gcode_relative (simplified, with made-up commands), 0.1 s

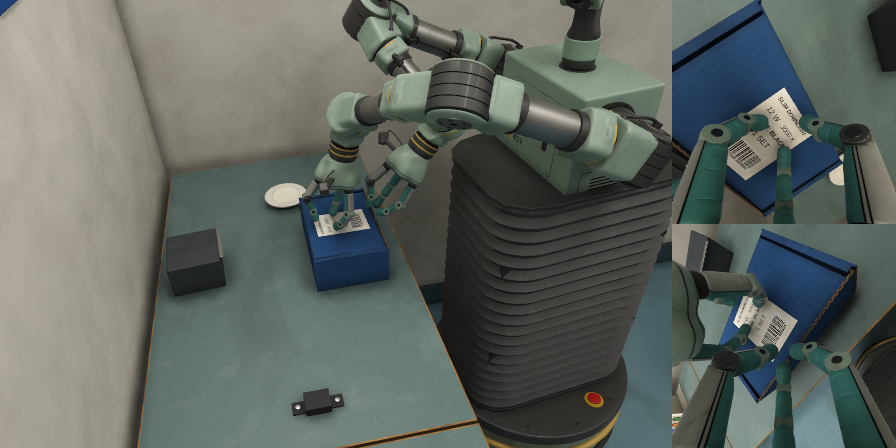R 432 -46 113, 61 -6 -79, -78 8 -62, 17, tips 0 -16 146, 14 8 147, -14 8 147. L 539 -58 101, 26 -3 -97, 96 -10 26, 41, tips 0 28 147, 25 -14 147, -25 -14 147. Base. Camera 746 880 796, -18 -78 -60, -96 28 -7

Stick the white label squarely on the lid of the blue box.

T1 G91 G1 X1.7 Y-11.4 Z3.7 A-0.1 B1.1 C0.0 S16.5
T2 G91 G1 X-1.2 Y-0.4 Z1.8 A0.0 B0.0 C0.0 S47.3
